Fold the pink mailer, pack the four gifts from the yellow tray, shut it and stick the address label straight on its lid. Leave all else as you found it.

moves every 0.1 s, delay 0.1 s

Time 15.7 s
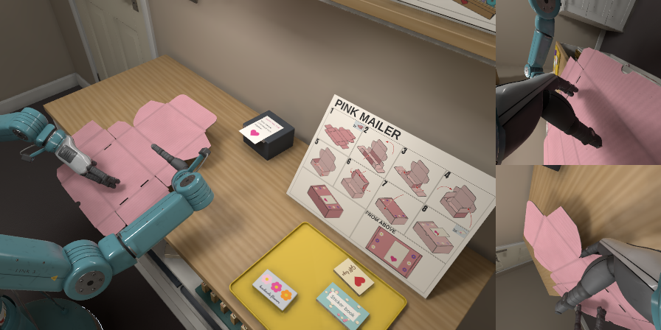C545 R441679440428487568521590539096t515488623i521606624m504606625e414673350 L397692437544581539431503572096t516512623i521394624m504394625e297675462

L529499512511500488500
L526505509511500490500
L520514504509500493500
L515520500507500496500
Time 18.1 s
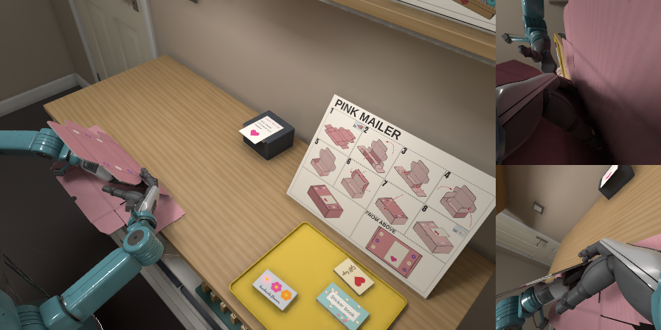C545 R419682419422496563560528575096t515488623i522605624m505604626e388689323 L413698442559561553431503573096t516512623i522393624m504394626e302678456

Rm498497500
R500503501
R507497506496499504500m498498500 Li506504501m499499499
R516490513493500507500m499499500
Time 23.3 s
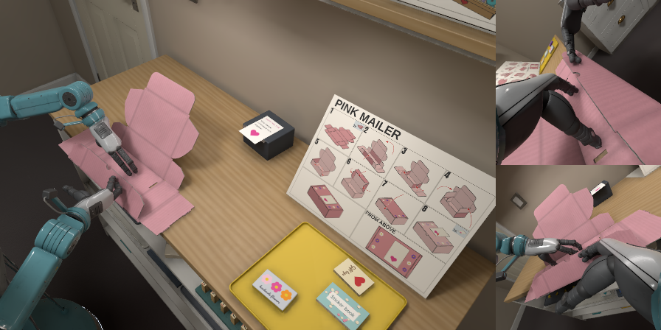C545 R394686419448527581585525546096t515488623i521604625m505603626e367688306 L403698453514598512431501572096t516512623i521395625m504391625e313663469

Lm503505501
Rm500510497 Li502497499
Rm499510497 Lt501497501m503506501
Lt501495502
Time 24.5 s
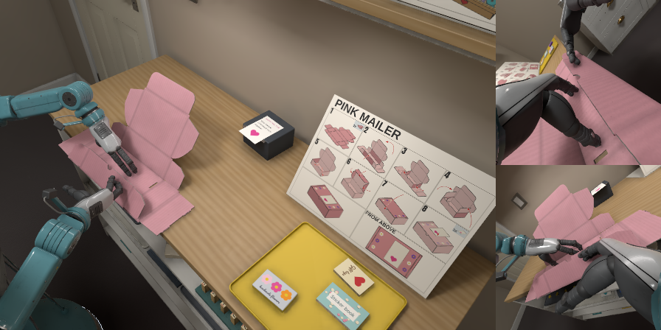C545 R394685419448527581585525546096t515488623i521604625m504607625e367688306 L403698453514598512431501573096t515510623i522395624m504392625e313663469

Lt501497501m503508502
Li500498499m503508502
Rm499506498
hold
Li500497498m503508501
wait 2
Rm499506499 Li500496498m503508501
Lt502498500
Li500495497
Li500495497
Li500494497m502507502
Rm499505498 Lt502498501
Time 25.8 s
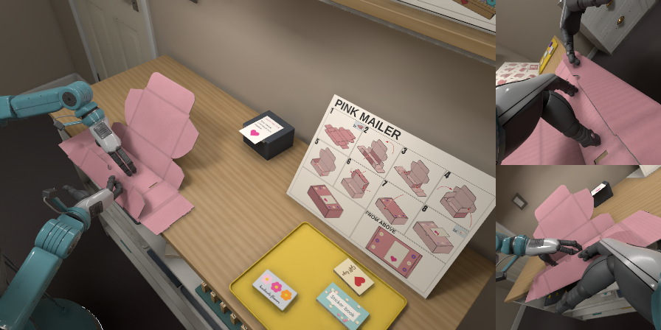C545 R394685419448527581585524546096t515488623i521604625m504607625e367688306 L403698452514598512431501573096t515509623i521394624m505394625e313663469

Li500494497
Li500496498m501506502
Rm499505499 Li501500500
Li500501500
hold
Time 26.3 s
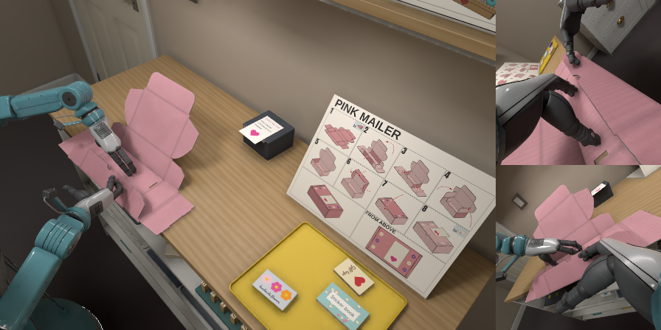C545 R394685419448527581585524546096t515488623i521604625m504607625e367688306 L403698452514598512432501573096t515509623i521394624m505395625e313663469

hold
Lm501505501
Rm499505500
Li501496499
Lm501504501
Lt502499500i501496498
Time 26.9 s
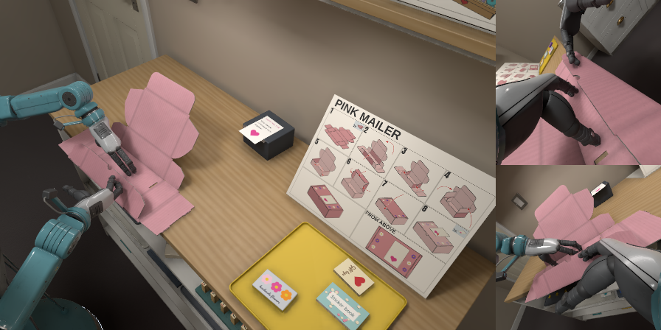C545 R395685419448527581585524546096t515488623i521604625m504607626e367688306 L403698452514598512432501573096t515509623i521396625m504395625e313663469

hold
Li501497499
hold
R501503501499499500500
Li500498499m501504502
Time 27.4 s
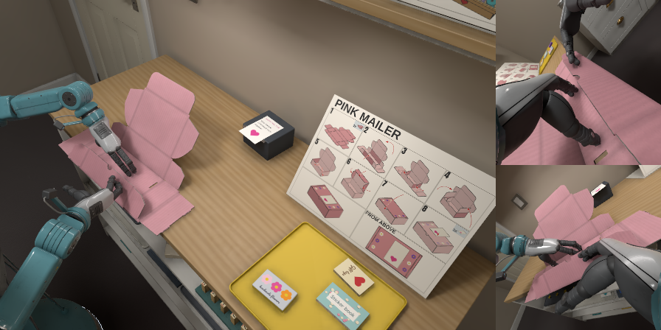C545 R395685419448527581585524546096t515488623i521604625m504607626e367688306 L403698452514598512432501573096t515508623i522394624m504394625e313663469

Rm498505498 Li500501500
Lm501503502
Lm501503501
Li500498499
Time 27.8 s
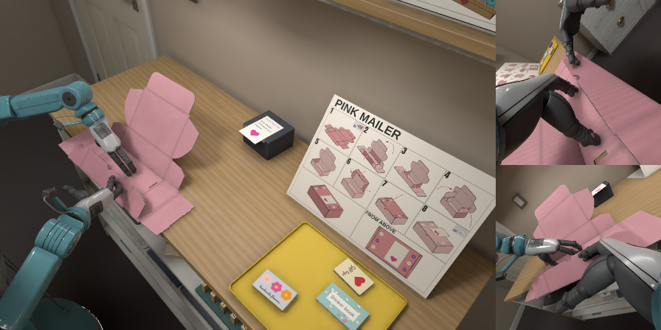C545 R395685419448527581585524546096t515488623i521604625m504607625e368688306 L403698452514598511432501573096t515509623i522395624m504394626e313663469

Lt503499500
Li499497499m501502501
Rm499504499
Li500497499
Li500498499
hold
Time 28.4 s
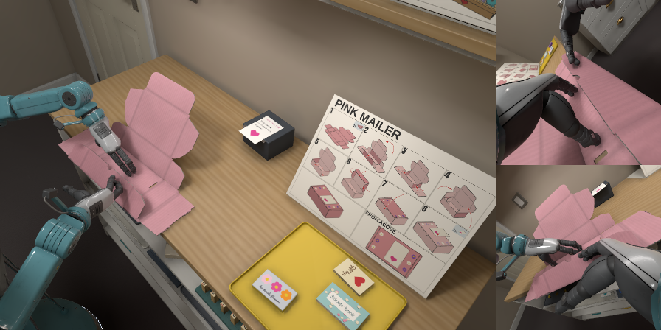C545 R395685419448527581585524547096t515488623i521604625m504607625e368688306 L403698452514598512432501573096t516508623i521394624m504394625e313663469

Li501500500m501502501
Li500499500
Rm499504500
Lt502499500
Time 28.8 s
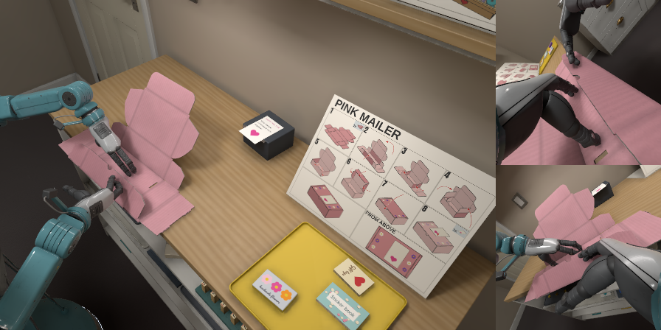C545 R395685419448527581585524547096t515488623i521604625m504607625e368688306 L403698452514598512432501573096t516509623i521394624m504394625e313663469

hold
hold
Li501500500
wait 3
Lm501502500
hold
Rm499504499
Li500501500
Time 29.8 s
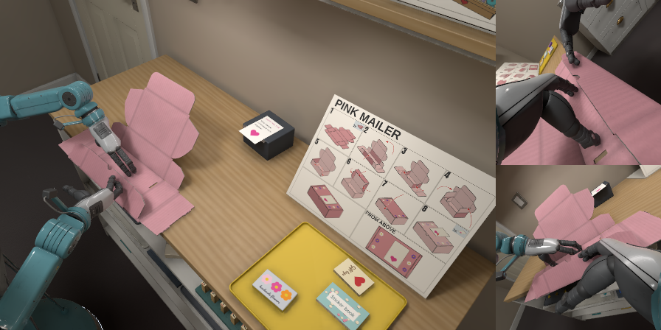C545 R395685419448527581585524546096t515488623i521604625m504606626e368688306 L403698453513598512432500573096t516508622i522394624m504394625e313663469

Lm501502501
hold
Lm501502502
Li500502501
hold
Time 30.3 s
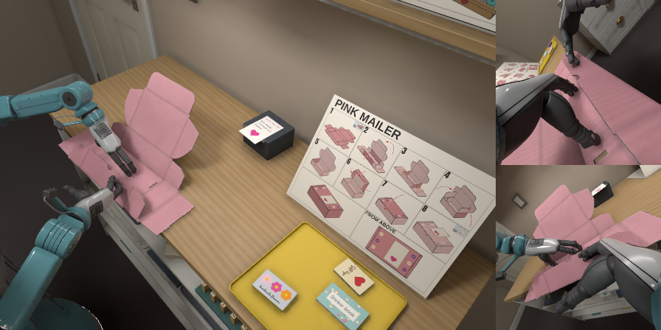C545 R395685419448527581585524546096t515488623i521604625m504606625e368688306 L403698453513598512432500573096t516508622i521394624m504394625e313663469

Li500502500
hold
hold
Li499505501m501501501
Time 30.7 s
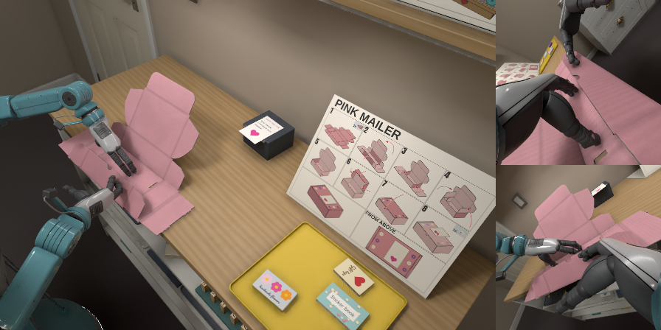C545 R395685419448527581585524546096t515488623i521604625m504606625e368688306 L403698453514598512432501573096t516508622i521396624m504394625e313663469

Rm499504498 Li499504502
Li500502501
Li500501501
Li500499500
Rm499504500
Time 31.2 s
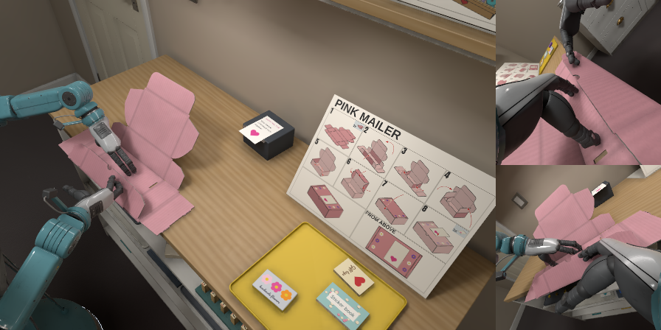C545 R395685419448527581585524546096t515488623i521604625m504606624e368688306 L403698453514598511432501573096t516508622i521397625m504394625e313663469

Rt500501500i500499500m499500500 Li500498499
R504501498501498502500t500506502i500494501m500492501
R506499494504496503500t500512501i500489500m500487500
R504497488507496505500t500515501m500487500 Li501500500
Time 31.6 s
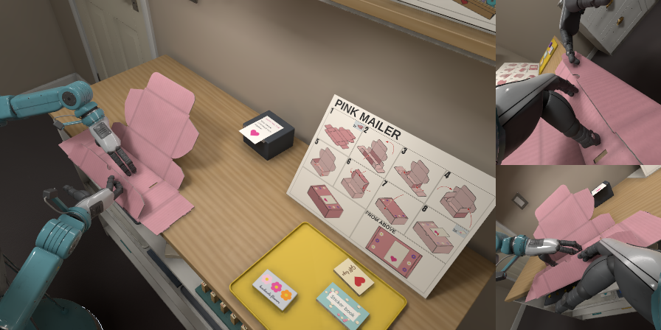C545 R395685419447526581585524547096t515489623i521600626m504604625e369688305 L403698453513598512432501573096t516508622i521396624m504393625e313663469

R500496483510499507500t500512500i500496498m500488500 Li500502501
R496500476509501506500t500510499i500494499m500495500 Li500504501
R493506470506501504500t500505500i500495500m500495500
R494510469504500502500t500504500i500495500 Li500504501
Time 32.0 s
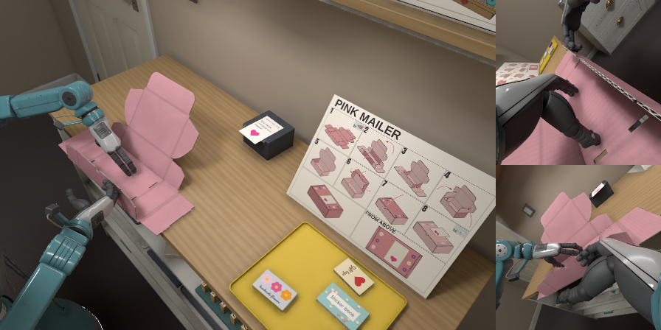C545 R395683412444512582582525552069t515505624i521591625m504588625e372683294 L403698453513598512432501573096t516508622i521396625m504394625e313663469

R497511473502499499500t500504500 Li500506502
R506510479499498495500t499500500 Li500507502
R516509486496495489500i500499500
R524510489493492483500t500499500i500499500
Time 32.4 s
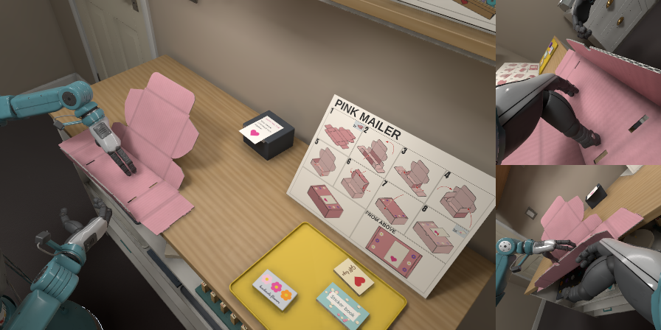C545 R394687400443511582582522554061t515510624i521586625m504585625e380672279 L403698452514598511432501573096t516508622i521397625m504394626e313663469

R529511489491491480500 Lt501499500i500507502
R529510489492491480500 Li500508502
R526508491493492483500 Lm501500500
R522504498495495488500
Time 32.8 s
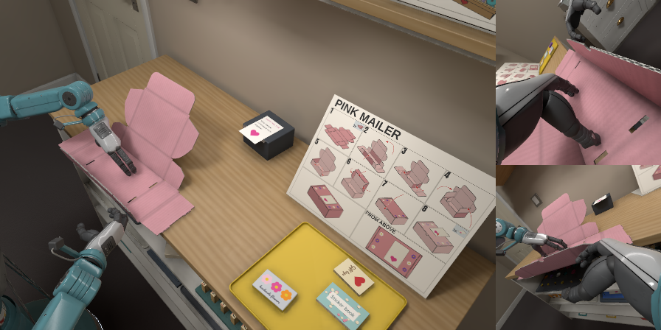C545 R405692394440536572578506562062t515509624i521585625m504585625e400661276 L403698452514598511432501573096t516509622i521398625m504395626e313663469

R518500506497498493500 Li500509502m501499500
R516497516498499497500
R516495524
R510496530
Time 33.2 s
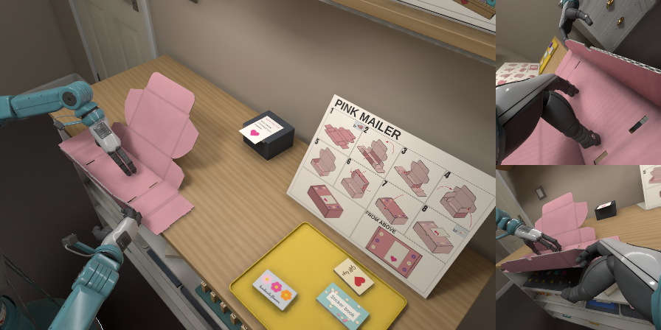C545 R413693396442547566575500566061t515509624i521585625m504584625e406659279 L403698452513598511432501573096t516508622i521398625m504395626e313663469

R501499532 Li501510502m501498500
R490501530
R482501526
R477502519i501502500 Li501511502
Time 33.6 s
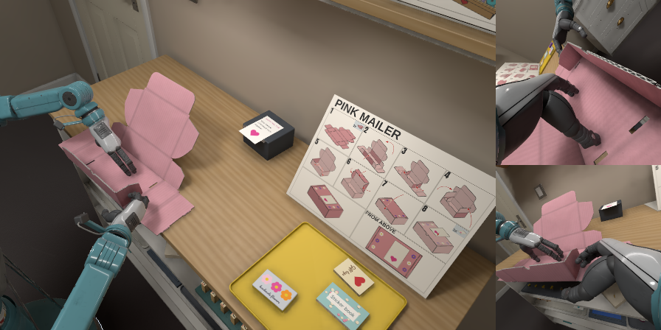C545 R414692409442547566575500566061t515509624i521584625m504585625e405671291 L403698452513598511432501573096t516508622i521398625m505394626e313663469

R476504511
R491503501 Li501512503
R514499493
R533496486500496500500e534472488
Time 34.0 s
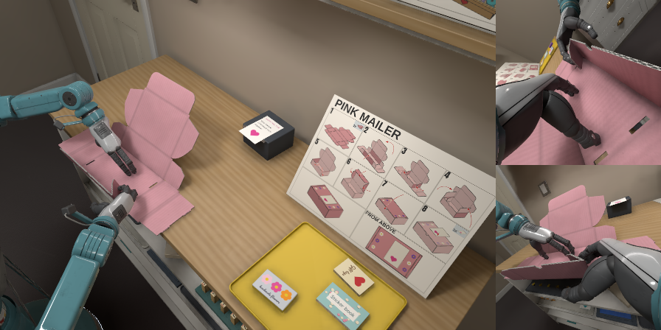C545 R406693414442547566575500566062t515509624i522586625m504585625e399677295 L403698452513598511432501573096t516508622i521398625m505393626e313663469

R544494481500492500500i500499500e538467488
R551495480500493500500e526477495 Li501511502m500499499
R554497483500495500500e515492504 Lm499500499
R550501494500496500500e512502517 Li501510502m499500500
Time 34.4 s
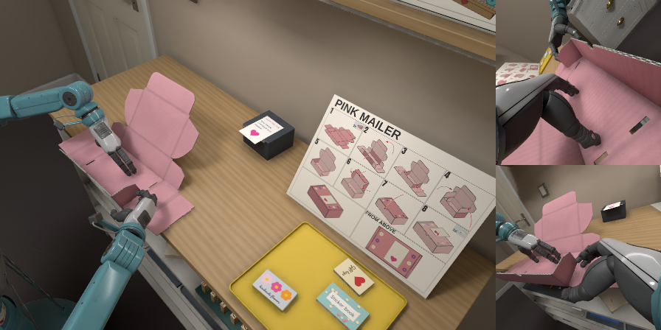C545 R423691406437547561570500572062t515509624i522586625m504585625e411667291 L403698452513599511432501573096t516508622i521399626m505393625e313663469

R544504507500496500500e514506529 Lm499501500
R540507521500495500500 Li502510502
R540509534500493500500
R536509538500493500500 Li502511502
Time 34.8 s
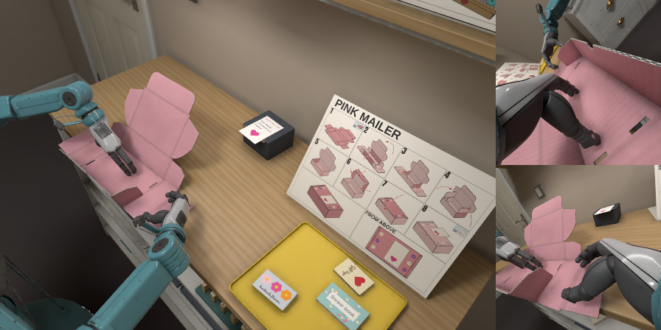C545 R442692408433547557565500576062t515509624i522585625m504585625e418669303 L403698452513599511432501573096t516508622i520399625m504393625e313663469

R529508533499494499500
R513506526499497499500
R496503522499499499500 L497510502502500502500i501512502
R485502518
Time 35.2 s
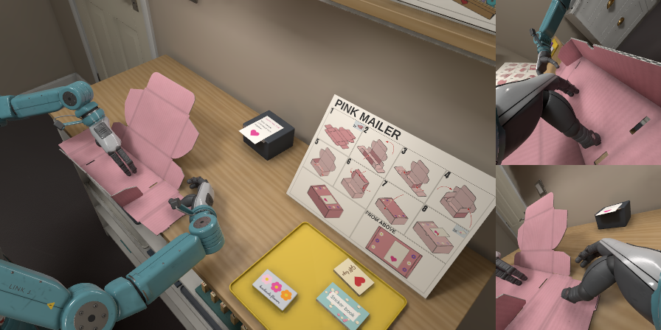C545 R453695421427547551557500582062t515509624i522585625m504585625e425668327 L403698452513599511432501573096t516508622i521399625m504394625e313663469

R480500514
R479498504500501500500 Li501513503
R479494490
R476493483500502500500
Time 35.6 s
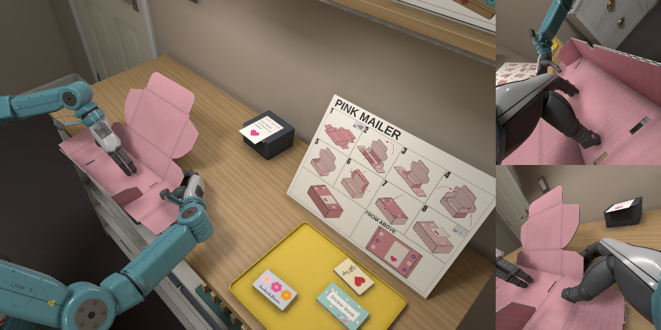C545 R446695427428548550557500582062t515509624i522585625m504585625e422670327 L403698452514599511431501573096t516508622i521399625m504394625e313663469

R472494483500503501500i499498500e492501463 Li502511502
R468496490500504501500
R466500499500505500500i499496500
R467502510500508500500
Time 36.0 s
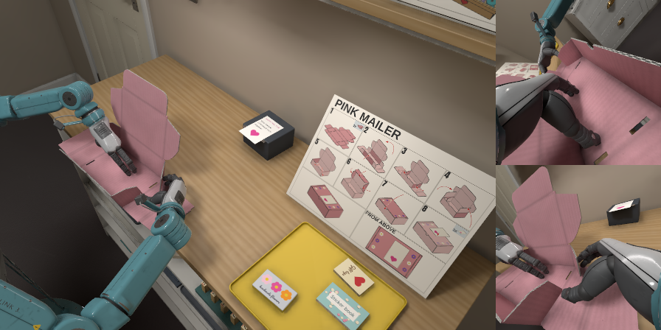C545 R434692420430548554561500579063t515509624i521587625m504585625e419671312 L403698452514598511431502573096t516508622i521399625m504394625e313663469

R470502518500513501500 Lt501499500
R476502523501514501500i501498501
R484502525501511500500 Li501512502
R492503520500507500500
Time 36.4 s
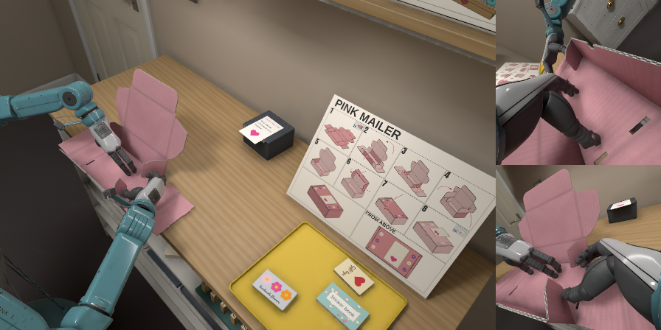C545 R422693427440547565573500568061t515509624i520584625m504585625e413675309 L403698452514598511431502573096t516508622i521399625m504394625e313663469

R498503510
R500502503i500501499 Li501511502
hold
Ri500502499 Lt502499500
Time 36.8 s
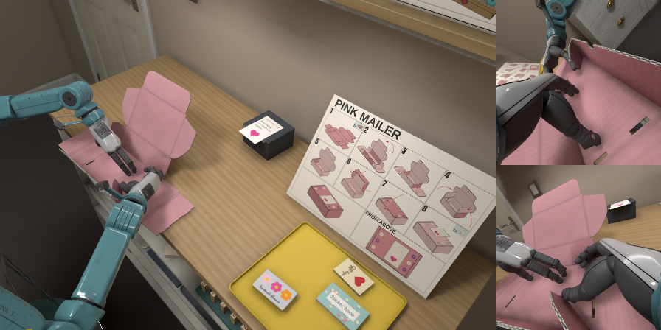C545 R420693432444547568577500563060t515509624i521583626m504584625e409679314 L403698452514598511432502573096t516509622i521399625m504394625e313663469

Ri500501500
hold
R501501502
Rm499501501
Rt500499500
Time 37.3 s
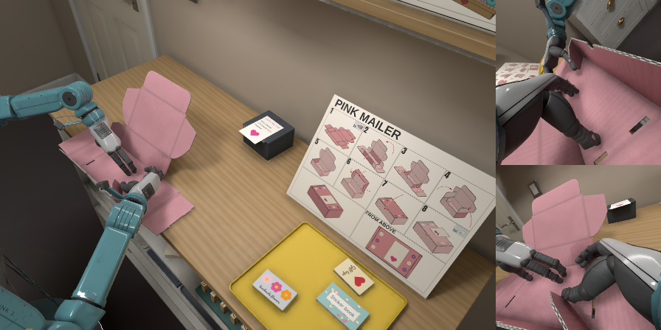C545 R420693432444547568577500563061t515509624i521584625m504584625e409679314 L403698452514598511432502573096t516508622i521399625m504394625e313663469

hold
hold
hold
Rm500502500
hold
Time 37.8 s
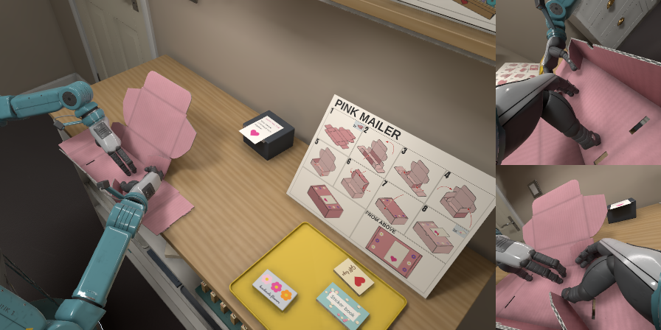C545 R420693432444547568577500563061t515509624i521584625m504584626e409679314 L403698452514598511432502573096t516508622i521399625m504394625e313663469

hold
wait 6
Li502511502
Rm501501499
hold
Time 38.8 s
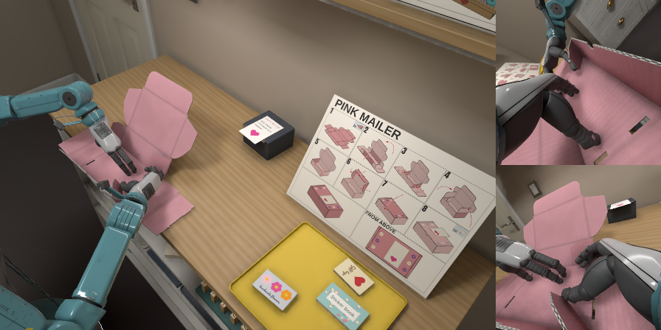C545 R420693432444547568577500563061t515509624i521584625m504585626e409679314 L403698452514598511432502573096t516508622i521399625m504394625e313663469

hold
Rm500501500
hold
R500501500t500501500i500499500
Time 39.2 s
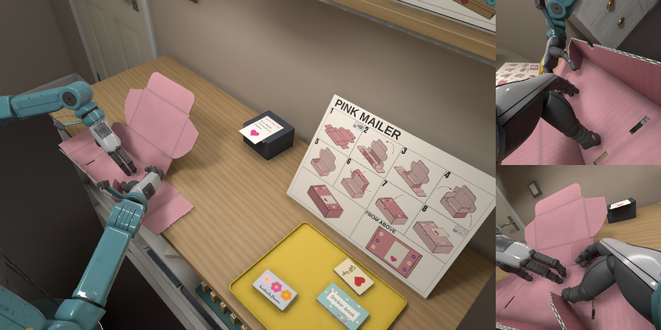C545 R420693432444547568577500563061t515509624i521584625m505585625e409679314 L403698452514598511432502573096t516508622i521399625m504394625e313663469

R505500492500496500500t500505500i500495500m500496501
R512499480500491500500
R522495471500490500500m500495500
R528491467500492501500t500509500i500494500e517477477
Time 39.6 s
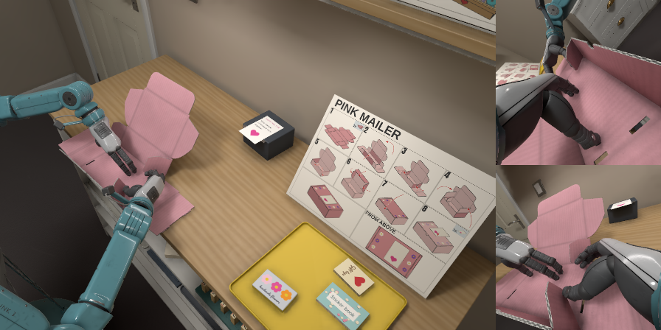C545 R423693426439547563572500569053t515513624i521580625m505582625e414674310 L403698452514598511431502573096t516508622i521399625m504394625e313663469

R525491467506496502500t501521497i500487499m500494499
R516496468513501505500t500499500i500501500m500499500
R506501468519504508500
R499505467523506509500
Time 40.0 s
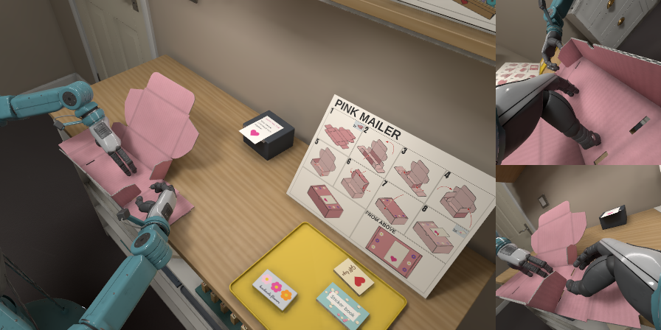C545 R432690412435536567570494571039t516523624i521574625m505578625e415670301 L403698452514598511431502573096t516508622i521399625m504394625e313663469

R496506475518505507500
R497504489
hold
hold
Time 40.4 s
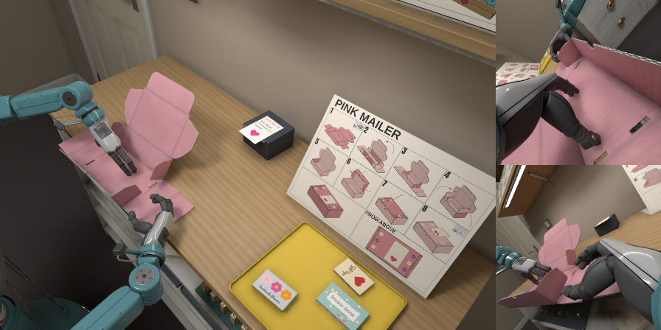C545 R431690404437517576574486565050t515514624i521580625m505579625e398679298 L403698452514598511431502573096t516508622i521399625m504394625e313663469

R500500500500500500500 L500501501500500500500i501511503
hold
Lt500501501
L500502500t498503501
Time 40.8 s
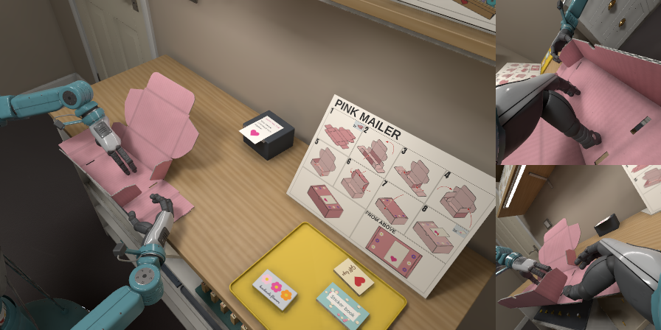C545 R431690404437517576574486565050t515514624i521580625m505579625e398679298 L403697452514599509431503573094t518508622i522404627m504394625e312663469

Lt498504501i500504500
Li499503500
Lt499501500i499502500
Li499504501
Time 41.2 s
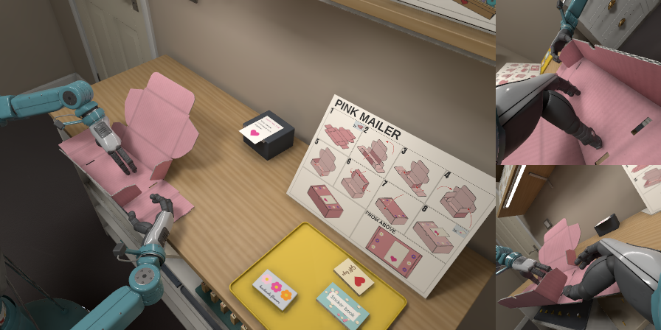C545 R431690404437517576574486565050t515514624i521580625m505579625e398679298 L403697452514599510432502573096t516512623i522405627m504394625e313663469

hold
R499501499 L499503501i499503501
R491503487504501502500 L498507502502500501500i499501500
R480505473509502504500 L497512502504500503500i499499499
R470507466507502503500 L497513501i499499499
R466509467
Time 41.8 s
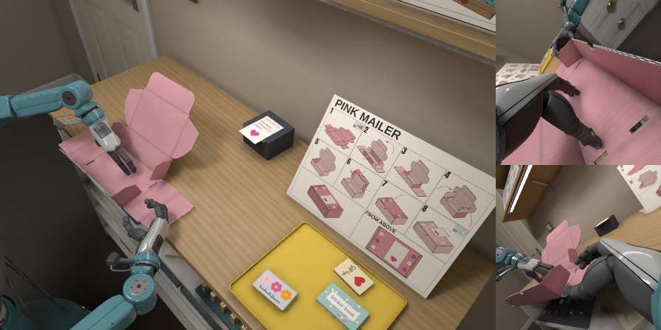C545 R427691398438511577576484563051t515514624i521580625m505579625e390680295 L403697452514598511432502573096t515512623i520403626m504394625e312663469

R472516477 Li501503501
R481524487 Li501504501
R490533495e490506508 Li501505501
R496539500e497509515 Li502505501
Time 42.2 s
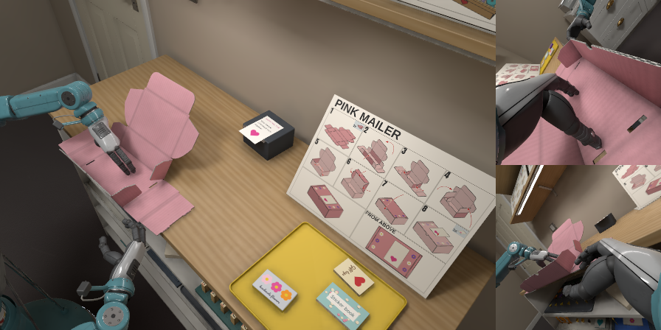C545 R415697388439509578577483562051t515514624i521580625m505579625e376680290 L402697452514598510432502573096t515512623i519402626m504394625e312663469

R503531507
R508517513
R514506519 Li502505502
R518500523500500500500 Li502506502
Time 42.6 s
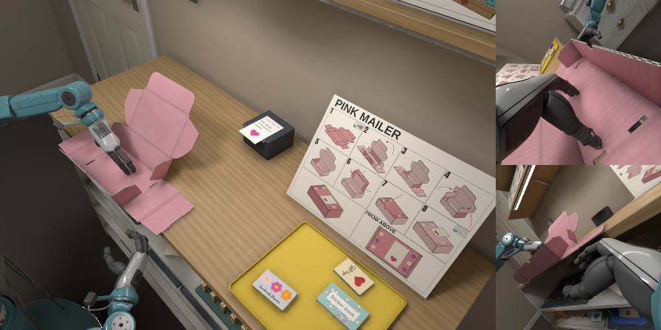C545 R415709390438508578576483562051t515514624i521580625m505579625e377684297 L402697452515598510432502573096t515512623i520402626m504394625e312663469

R514491517501499499500 L499512501i502505501
R507482508501498497500 Li502503500
R505474506504497492500m500505500 Li502501500
R504472507506494487500m500508500 Li503502500
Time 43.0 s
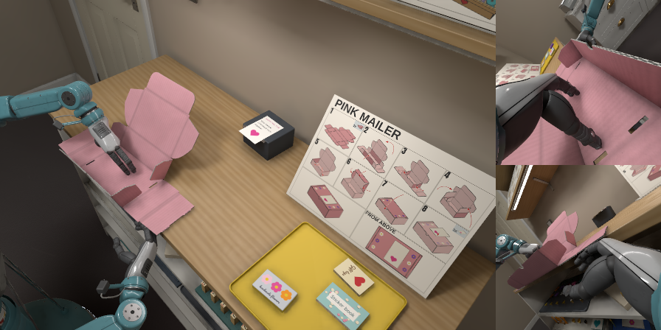C545 R419706396437508577575481563048t515514624i521580625m504573625e381685301 L402697452515598510432502573096t515512623i520403626m504394625e312663469

R501472509507492484500m500511501 L499512501i503501500
R499473512508492483500m500511501e517499507
R501478511509491482500m500501500 Li502503501
R507481510510490480500i501503501
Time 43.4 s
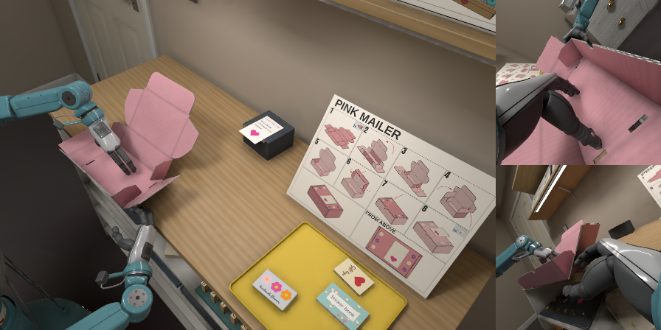C545 R419696399433515573564461566051t515514624i520578625m504582625e386685302 L403697453514598510432502573096t515512623i521401626m504394625e312663469

R512482510510489478500m500497500 Li502505501
R512481511511488476500
R510479512511488476500i501503500
R507478515511489476500 Li501505501
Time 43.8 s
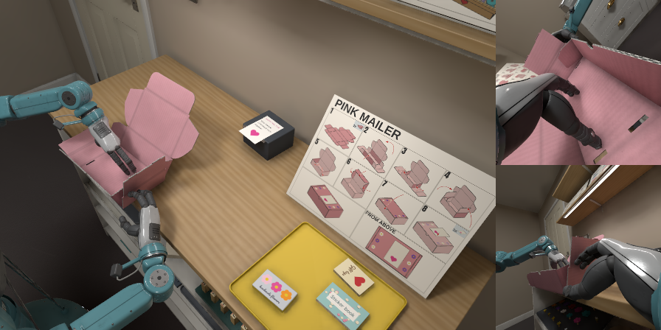C545 R423688403429527565536434566051t515514624i521579626m504580625e397684311 L403697453515598510432502573096t515512623i521402626m504394625e312663469

R503480519511489476500 Li501506501
R500483523511488476500 Li501507502
R498489527510488476500
R497494529508489475500i500501500 Li502508502
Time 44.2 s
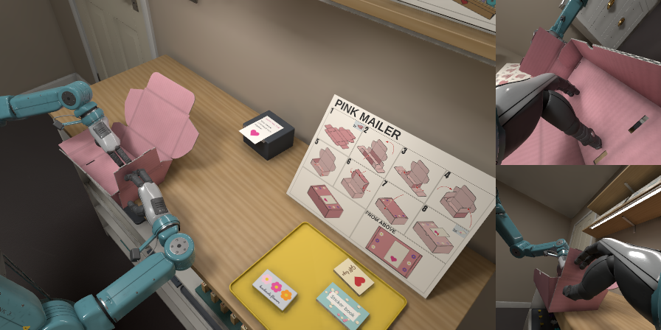C545 R424680410431542559498417556052t515514624i522581626m504580625e408681324 L403697452515598510432502573096t515512623i521402626m504394625e312663469

R496501527505490477500
R496507524503492479500i499500500
R497509518501495485500
R498507512500497490500i499499500m500501500
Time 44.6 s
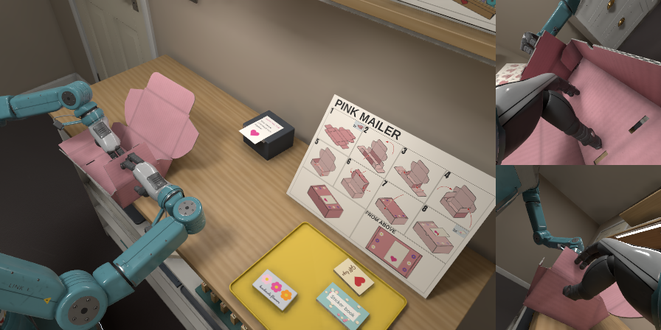C545 R423680421440559554461419545052t515514624i522581626m504579625e416675336 L403697452515598510432502573096t515512623i521403626m504394625e312663469

R499504507500498495500
Ri500499500
R501502502 Li501506501
hold
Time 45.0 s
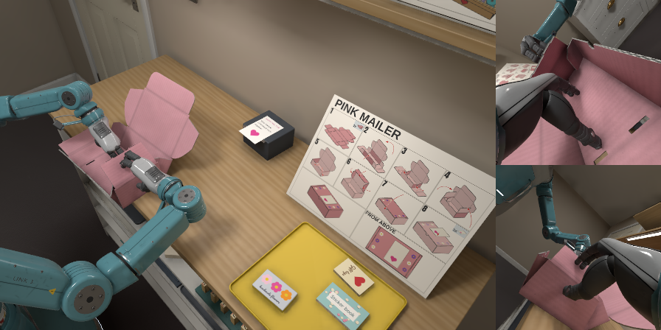C545 R422682424443564552452423543051t515514624i521580626m504580625e417674340 L403697452515598510432503573096t515512623i521403626m504394625e312663469

hold
hold
Rm499500501 Li502506501
hold
